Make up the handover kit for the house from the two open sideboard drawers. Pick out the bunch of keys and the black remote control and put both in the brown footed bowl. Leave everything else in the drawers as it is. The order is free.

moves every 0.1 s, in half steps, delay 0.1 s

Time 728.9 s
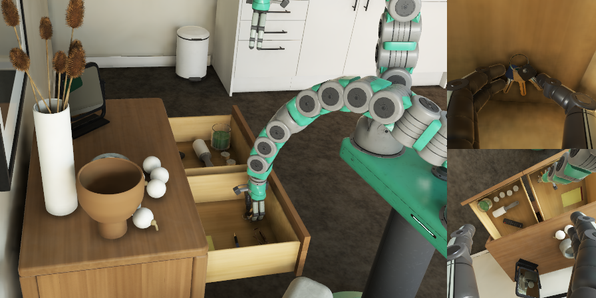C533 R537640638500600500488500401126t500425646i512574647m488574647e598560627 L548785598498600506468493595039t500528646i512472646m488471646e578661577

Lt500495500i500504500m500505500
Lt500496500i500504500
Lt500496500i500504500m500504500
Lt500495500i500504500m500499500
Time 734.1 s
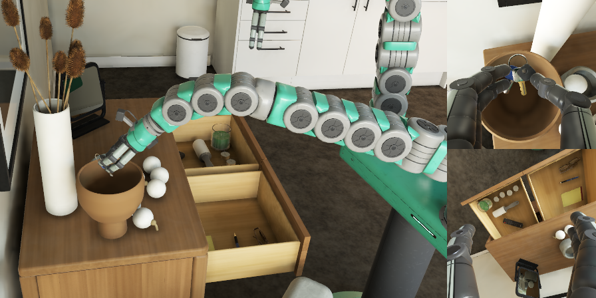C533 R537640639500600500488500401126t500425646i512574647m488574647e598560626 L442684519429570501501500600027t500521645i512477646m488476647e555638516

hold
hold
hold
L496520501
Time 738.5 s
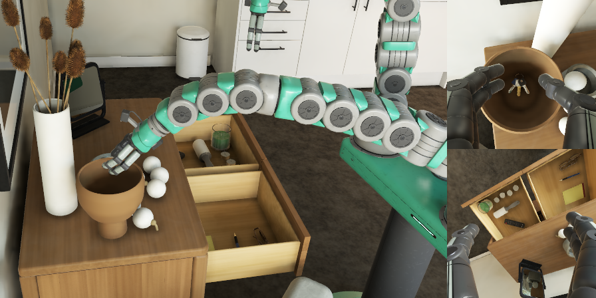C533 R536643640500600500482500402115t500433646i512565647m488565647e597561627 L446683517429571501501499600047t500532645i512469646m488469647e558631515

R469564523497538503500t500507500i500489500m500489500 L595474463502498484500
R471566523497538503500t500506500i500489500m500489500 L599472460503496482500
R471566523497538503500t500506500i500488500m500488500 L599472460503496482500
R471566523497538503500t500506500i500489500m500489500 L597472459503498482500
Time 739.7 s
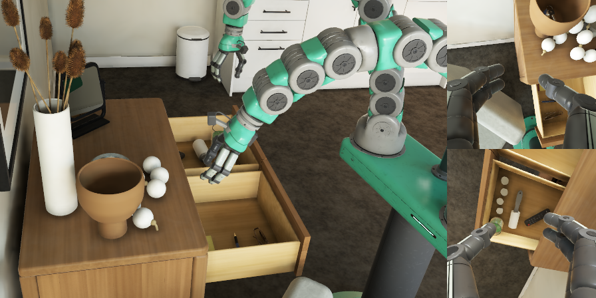C533 R517685655495600493415493448066t500456646i512539647m488539647e570583641 L510666492452588501494496600047t500532645i512469646m488469647e602584499

R471568523498538501500 L598474457501496480500
R469568525498538501500 L600472458501496482500
R471566523496538501500e461546517 L600474458503496482500
R471568523496540501500e462548519 L597472459503496482500
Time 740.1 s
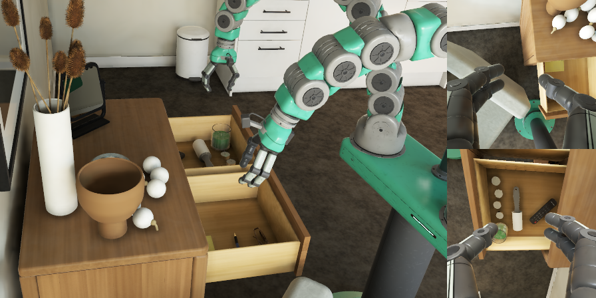C533 R511697659494600492405492469064t500459646i512540647m488540647e564590645 L528662484461592500490496599047t500532645i512469646m488469647e612578496

R471568523496540501500e463550523 L596470457501498482500
R469566523495538503500 L598474457501498482500
R469566525496538501500 L589476459500496484500
R469568523496538501500 L577478466502496486500
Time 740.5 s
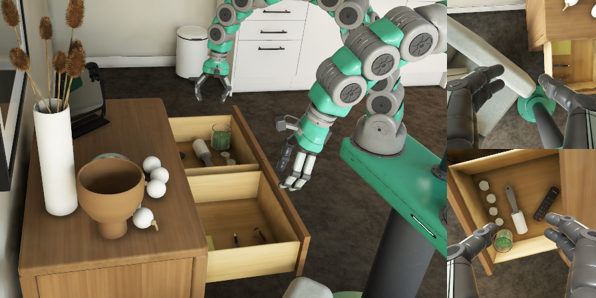C533 R504713665492599490400492500064t500459646i512540647m488540647e554603652 L550656475471596500487496599047t500532645i512469646m488469647e628570491

R469570525496538501500 L552486476501498488500
R469578525494538500500 L524494488
R469588523494538500500 L505498495
R472596522496536501500
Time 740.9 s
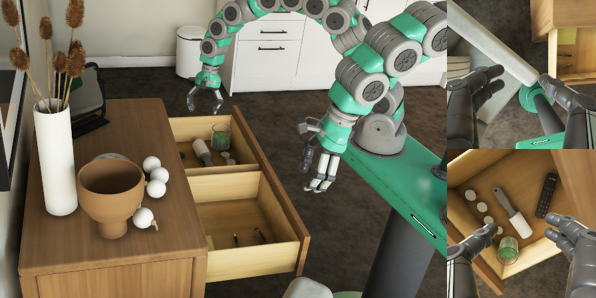C533 R498729670490599488404494526064t500459646i512540647m488540647e546616659 L557654472476597501486496599047t500532645i512469646m488469647e632568490

R476606521496532499500
R479608517496528501500
R484612512498520501500
R488608507499512502500
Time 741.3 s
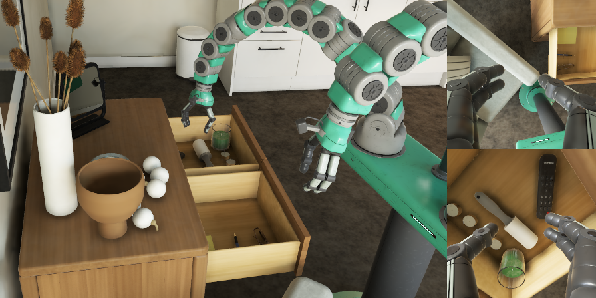C533 R494751673489598486411496545064t500459646i512540647m488540647e538634665 L557654472476597501486496599047t500532645i512469646m488469647e632568490

R493602504501508502500
R497586503501504502500
R502562501
R500528500
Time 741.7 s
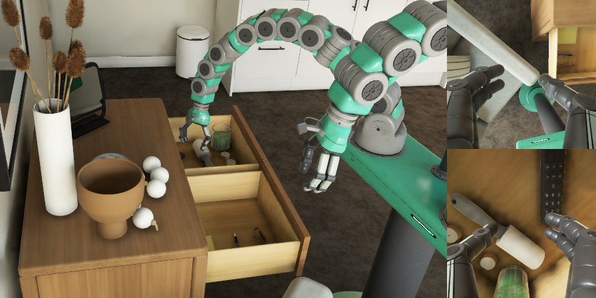C533 R493769674489598486412497548064t500459646i512540647m488540647e534648668 L557654472476597501486496599047t500532645i512469646m488469647e632568490

hold
hold
hold
Rt500518500i500516499m500516499
Rt500513502i500512501m500512501
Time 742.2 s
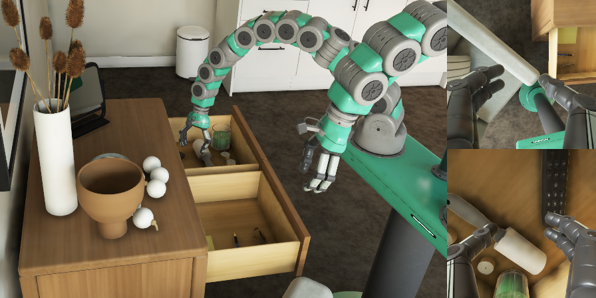C533 R493769674488598487412496548064t500459646i512540647m488540647e534649668 L557654472476597501486496599047t500532645i512469646m488469647e631568490

Rt500513502i500509501m500509501
Rt500514500i500505501m500505501
Rt500516499i500506501m500506501
Rt500515498i500506501m500506501
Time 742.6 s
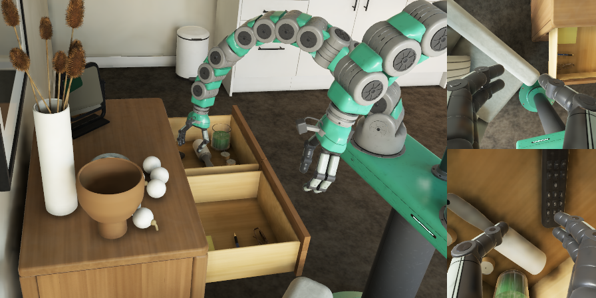C533 R493769674488598487412496548058t500479647i512554648m488554648e534649668 L557654472476597501486496599047t500532645i512469646m488469647e631568490

Ri500506500m500506500
Ri500506500m500506500
Ri500507500m500507500
Ri500506500m500506500
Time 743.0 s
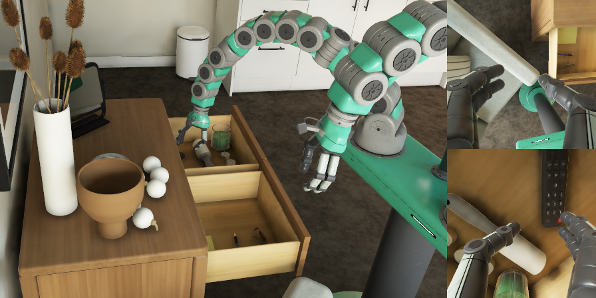C533 R493769674488598487412496548056t500491646i512563648m488563648e534649668 L557654472476597501486496599047t500532645i512469646m488469647e631568490

Ri500506499m500506499
Ri500507499m500507499
R498504499i500507499m500507499
R485520496i500505499m500505499
R471540490
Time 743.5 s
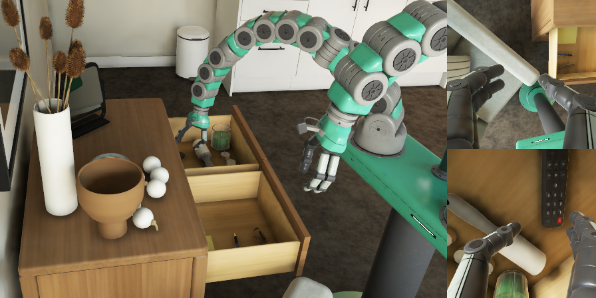C533 R492770674488598487412496548065t500491646i512573647m488573647e534649668 L557654472476597501486496599047t500532645i512469646m488469647e631568490

R460558487
R456566486499502502500
R461556490
R477546492
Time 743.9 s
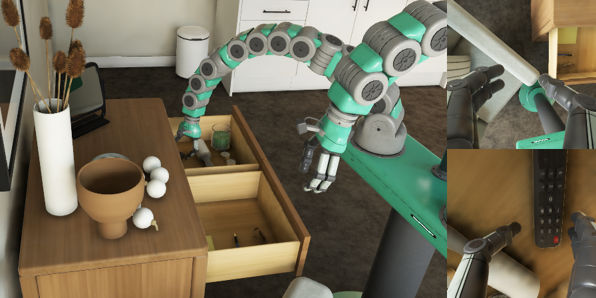C533 R484781671489598487412496548066t500491646i512574647m488574647e529660667 L557654472476597501486496599047t500532645i512469646m488469647e632568490

R486524496
hold
R500504500
Rt500501499
Rt500503500i500497500m500497500
Ri500495500m500495500
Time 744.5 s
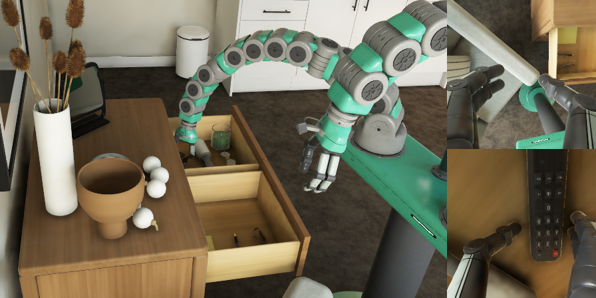C533 R482785671488598487412496548062t500493645i512572647m488572647e527666667 L557654472476597501486496599047t500532645i512469646m488469647e631568490

hold
Ri500496499m500496499
Ri500496499m500496499
Ri500496500m500496500
Ri500495500m500495500
Ri500495500m500495500
Ri500495500m500495500
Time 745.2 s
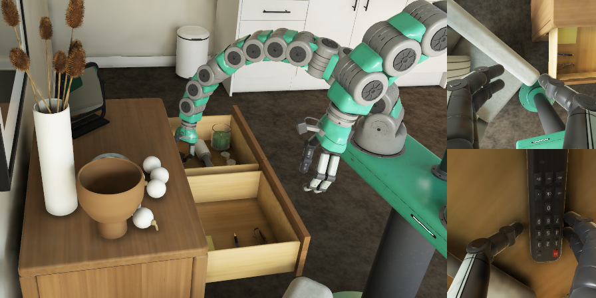C533 R482785671488598487412495548053t500495645i512564647m488565647e527666667 L557654472476597501486496599047t500532645i512469646m488469647e631568490

Ri500495500m500495500
Ri500495500m500495500
Ri500495500m500495500
Ri500495500m500494500
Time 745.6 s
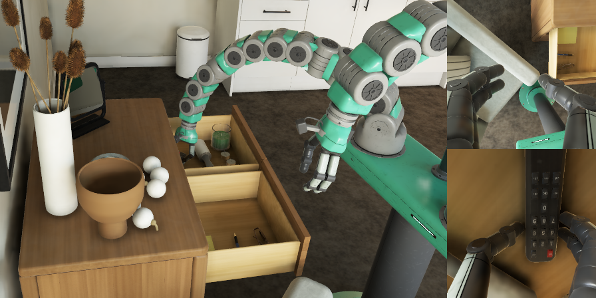C533 R482785671488598487412495548046t500495645i512558646m488558646e527666667 L557654472476597501486496599047t500532645i512469646m488469647e631568490

Ri500494500m500494500
Ri500499500m500499500
Rt500508496i500493501m500493501
Rt500517491i500485501m500485501
Rt500523486i500478500m500479500
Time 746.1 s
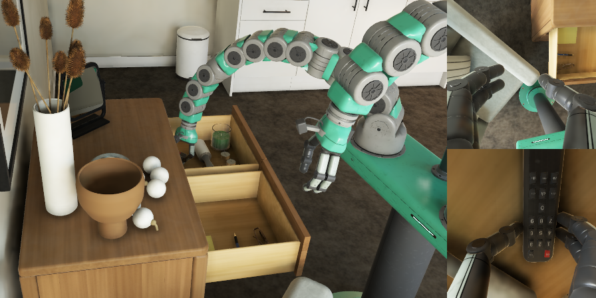C533 R482785671488598487412495548042t500495645i512554646m488554646e527666667 L557654472476597501486496599047t500532645i512469646m488469647e631568490

Rt500521487m500479500
Ri500478500
Rm500478500
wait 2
R510482503
R519460505
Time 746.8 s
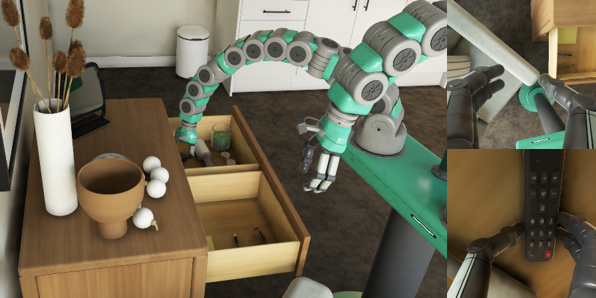C533 R482785671487598487413495548040t500497644i512554646m488553647e527666666 L557654472476597501486496599047t500532645i512469646m488469647e631568490

R533430509
R545414512
R556404515
R558398515
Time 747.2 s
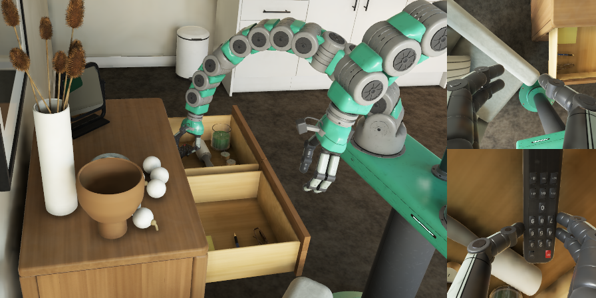C533 R488774672487598487413495548040t500497644i512554647m488553647e531653667 L557654472476597501486496599047t500532645i512469646m488469647e631568490

R560400514
R559400513e550406497
R553396503501496498500
R543396493500490500500
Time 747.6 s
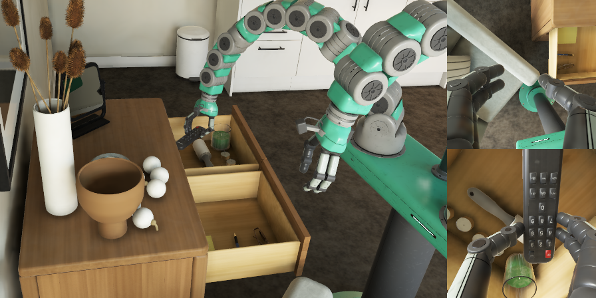C533 R500753675486598487413494548040t500497644i512554647m488553647e542633668 L557654472476597501486496599047t500532645i512469646m488469647e631568490

R523396467501482502500 L500500500
R503402449502474507500
R481412429504468509500t500520489i500479500m500479500
R469422420504466509500
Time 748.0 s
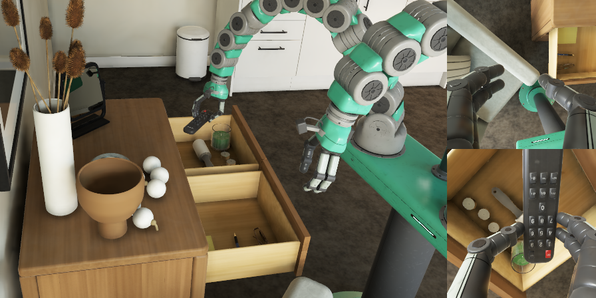C533 R505731668484598488407489536040t500497644i512554647m488553647e553611658 L557654472476597501486496599047t500532645i512469646m488469647e631568490

R463432412504464509500
R459438411505464512500
R457440410505464514500
R455440410505464514500
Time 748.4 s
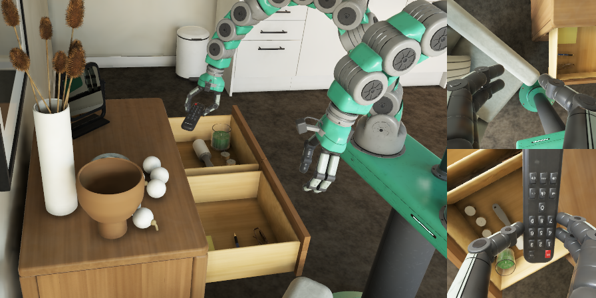C533 R497717650479597487403480511040t500497644i512553647m488553647e554603644 L557654472476597501486496599047t500532645i512469646m488469647e631568490

R457440412507464512500
R457440412507466512500
R455440412509466515500
R453440411509466515500
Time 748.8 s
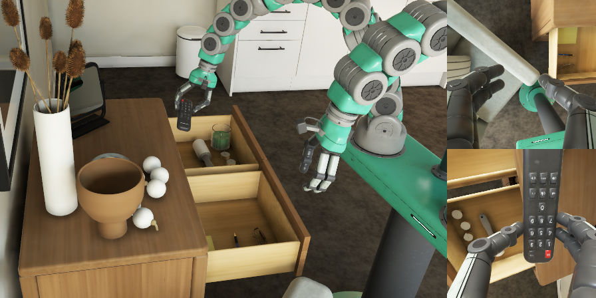C533 R490706634475596487404473488040t500497644i512553647m488553647e554598633 L557654472476597501486496599047t500532645i512469646m488469647e631568490

R455440412509466515500
R457440412509466515500
R457440412509464515500
R455440412511464513500
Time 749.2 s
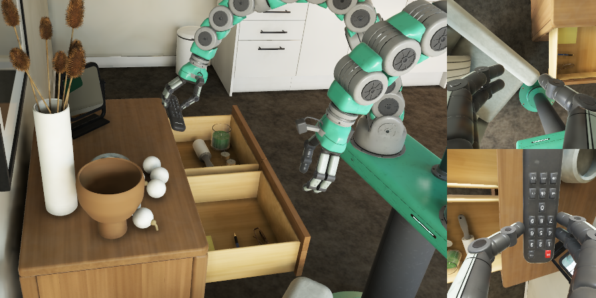C533 R480694616469594487413466464040t500497644i512553647m488553647e554593621 L557654472476597501486496599047t500532645i512469646m488469647e631568490

R457440412511466513500
R459442411511466513500
R455440412512466516500
R455442410512466516500
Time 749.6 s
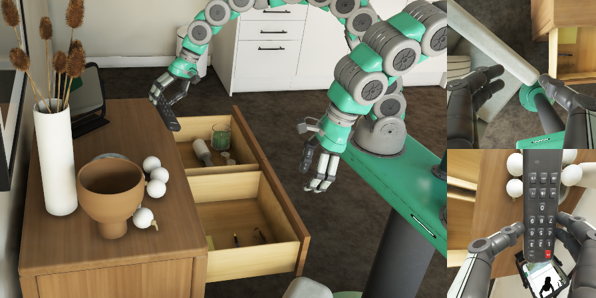C533 R471682598464592486428463441040t500496644i512553647m488553647e553590609 L557654472476597501486496599047t500532645i512469646m488469647e631568490

R457450410512468516500
R455454410513468514500
R455464410515466514500
R453468409514466516500
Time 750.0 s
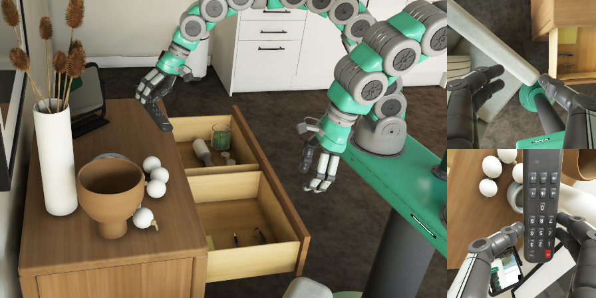C533 R460670577458590486451465421040t500496645i512553647m488553647e550591594 L557654472476597500486496599047t500532645i512469646m488469647e631568490

R458480408514466516500
R456488408515468514500
R455496410517468515500
R453500409516468517500
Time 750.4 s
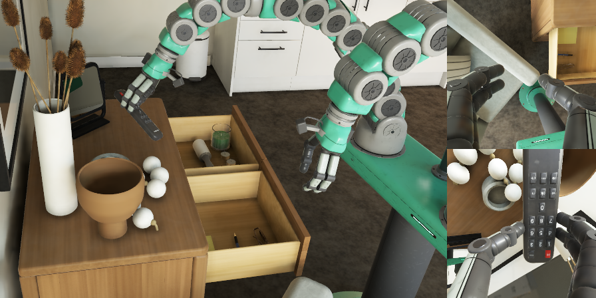C533 R453666560454588486471470409040t500496645i512553647m488553647e545595586 L557654472476597500486496599047t500532645i512469646m488469647e631568490

R453508411516466517500t500519489e463562459
R455510412516468517500
R455512412517468515500e457576458
R457510410517468515500e459572444
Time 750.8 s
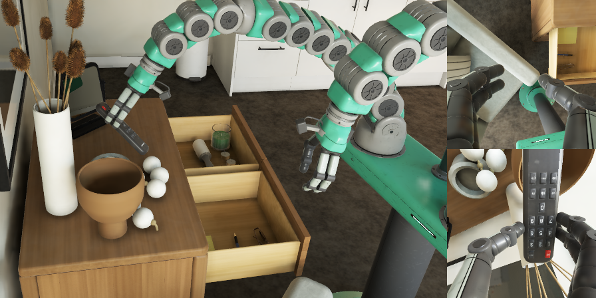C533 R442666540448584486498482402040t500496645i512553647m488553647e535612574 L557654472476597500486496599047t500532645i512469646m488469647e632568490

R461512421515472514500e463572443
R469512438513480512500e475564446 L500500500
R480508466508490508500e488538466
hold
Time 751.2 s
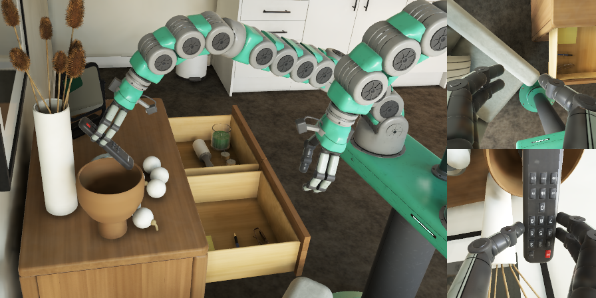C533 R435668526444582485515492401040t500496645i512553647m488553647e529624566 L557654473476597501486496599047t500532645i512469646m488469647e631568490

hold
hold
R499526502501498498500 L499500502
R499556502503498495500
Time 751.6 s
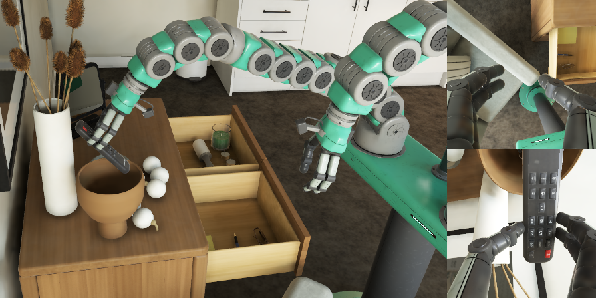C533 R435669524443581485517494402040t500496645i512553647m488553647e529625564 L557654472476597501486496599047t500532645i512469646m488469647e631568490

R500584500506498491500 L500500500
R501594498506498491500
R500598500505496489500
R502588501504498491500
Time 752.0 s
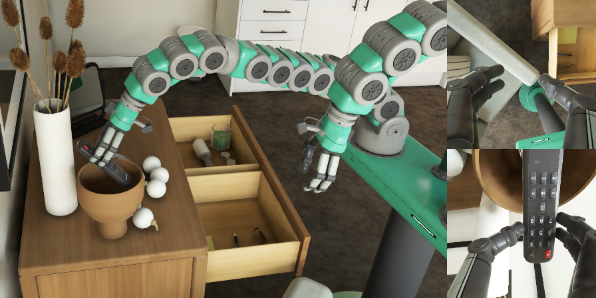C533 R435684524447584487518497402040t500496645i512553647m488553647e527631563 L557654472476597501486496599047t500532645i512469646m488469647e632568490

R501570498504498493500
R501548498503498495500
R499528502
hold
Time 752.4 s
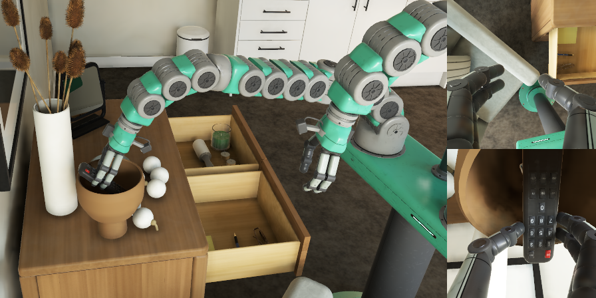C533 R435699524452587489520499402040t500496645i512553647m488553647e524641562 L557654472476597501486496599047t500532645i512469646m488469647e632568490

hold
hold
Rt500494500i500508500m500508500
Rt500491500i500509499m500509499
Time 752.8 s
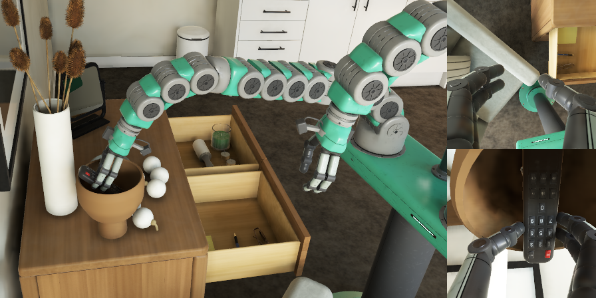C533 R435700525453587489520499402040t500496645i512553647m488553647e524641562 L557654472476597501486496599047t500532645i512469646m488469647e631568490

Rt500489500i500511499m500510499
Rt500493501i500505499m500505499
Rt500499501i500499500m500499500
Ri500496501
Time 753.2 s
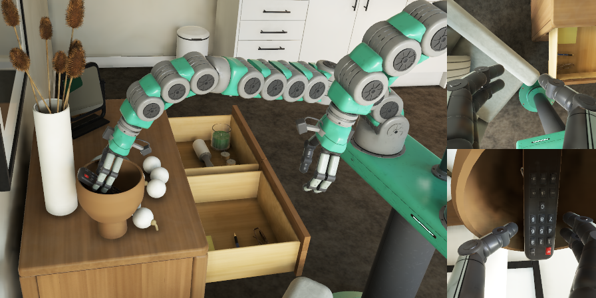C533 R435700525453587489520499402060t500486645i512563646m488562646e524641562 L557654472476597501486496599047t500532645i512469646m488469647e631568490

hold
Ri500498500
hold
hold
R510484503
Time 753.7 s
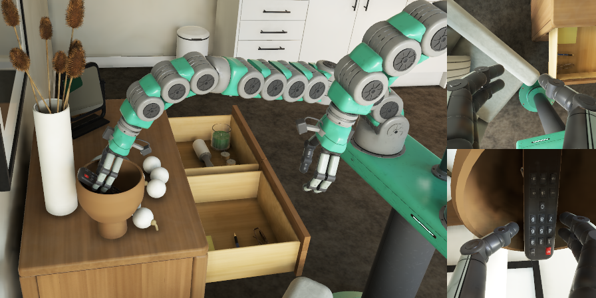C533 R435700525453587489520499402055t500488645i512559646m488560646e524641562 L557654472476597501486496599047t500532645i512469646m488469647e631568490

R520464503
R533440507
R543428509
R552428514
